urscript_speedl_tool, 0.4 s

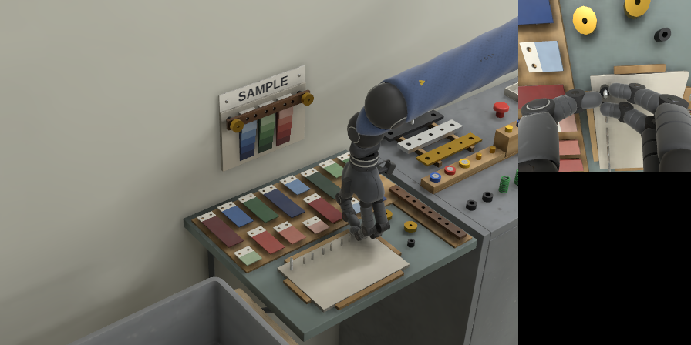R 215 1200 1485, 0 100 0, 49 -1 -87, 2, tips 0 -15 159, 15 15 161, -15 4 159. Base. Camera 1225, 0 57 82, 100 0 0

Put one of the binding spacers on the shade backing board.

speedl(in_tool([-0.001, 0.001, 0.015, 0.00, 0.00, 0.00]), a=5)
rq_move(248)
set_thumb([0.000, -0.013, 0.005])
set_index([0.000, 0.018, 0.006])
set_middle([0.000, 0.005, 0.000])
set_base([0.000, 0.000, 0.000])
